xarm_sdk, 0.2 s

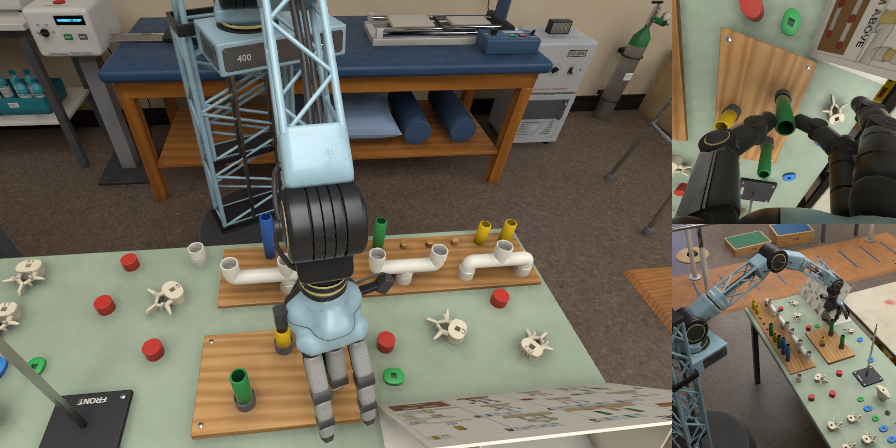R 888 -213 850, 4 -2 -100, 99 -13 5, 21, tips 0 -22 175, 30 95 176, 0 22 178, -30 95 176. Base. Camera 1156 -356 1421, -63 37 -69, 49 87 2
arm.set_servo_cartesian([888.0, -213.0, 849.6, 177.4, 0.7, 82.2])
arm.set_gripper_position(119)
arm.move_thumb(0.0, -22.1, 175.4)
arm.move_index(30.3, 94.6, 176.2)
arm.move_middle(0.0, 22.4, 177.7)
arm.move_ring(-30.3, 94.9, 176.4)
base.move(0.0, 0.0, 0.0)

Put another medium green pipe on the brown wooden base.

arm.set_servo_cartesian([888.2, -213.1, 839.6, 177.4, 0.7, 82.2])
arm.set_gripper_position(37)
arm.move_thumb(0.0, -13.1, 171.9)
arm.move_middle(0.0, 7.1, 172.3)
arm.move_ring(-30.3, 94.6, 176.5)
base.move(0.2, 0.0, 0.0)
